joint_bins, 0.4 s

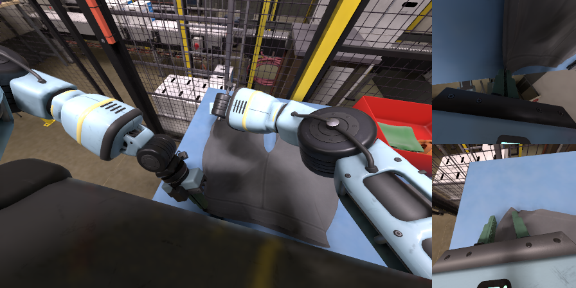R joints 112 -15 -120 44 -119 44 -106, 699 114 37, 69 13 -71, 21 -98 2, 35. L joints -53 136 50 136 93 -30 85, 278 84 40, -24 -54 -81, 19 -84 51, 3. Torso joints 404. Base. Head 14 54. Camera 185 18 499, 56 14 -81, 25 -97 0

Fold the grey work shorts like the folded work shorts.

112 127 141 115 112 128 120 57 127 128 128 127 128 128 127 11 129 128 128 128 128 128
